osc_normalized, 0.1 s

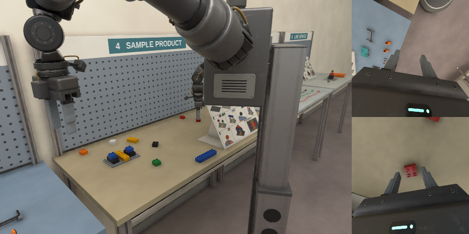R 271 -697 36, 0 0 -100, 20 -98 0, 54. L 440 420 380, 0 0 -100, -93 36 0, 54. Base. Camera 53 870 575, 22 -92 -32, -97 -23 -3

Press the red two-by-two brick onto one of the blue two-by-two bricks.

[0.001, 0.000, -0.021, 0.001, 0.002, 0.007, 0.03, 0.000, 0.000, 0.000, 0.000, 0.000, 0.000, 0.03, 0.000, 0.000, 0.000]
